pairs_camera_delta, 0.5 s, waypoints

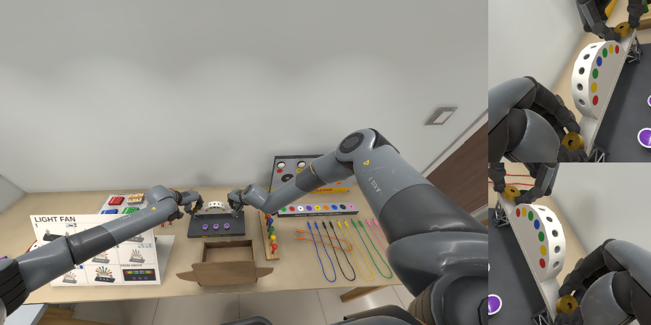R -40 214 767, -1 75 66, -60 -53 60, 17, tips 15 30 123, 25 63 125, 6 64 124, -13 41 58. L -228 219 762, -1 75 66, -57 54 -62, 17, tips 19 -29 123, 25 -63 124, 6 -62 123, -13 -42 57. Base. Camera 782, 0 -74 -67

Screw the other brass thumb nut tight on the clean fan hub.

R: position x=-1 y=-2 z=+0 rotation rx=-0.1 ry=+28.6 rz=+24.9 grip=-15 thumb thumb_x=+5 thumb_y=+20 thumb_z=-7 index index_x=-1 index_y=-12 index_z=-4 middle middle_x=+0 middle_y=-8 middle_z=-3 ring ring_x=+0 ring_y=+1 ring_z=-1 | L: position x=-3 y=-1 z=+2 rotation rx=+0.0 ry=+29.1 rz=+25.2 grip=-15 thumb thumb_x=-1 thumb_y=-18 thumb_z=-5 index index_x=-1 index_y=+7 index_z=-2 middle middle_x=+0 middle_y=+5 middle_z=-2 ring ring_x=+0 ring_y=-1 ring_z=-1 | base forward=+0 left=+0 turn_left=+0.0
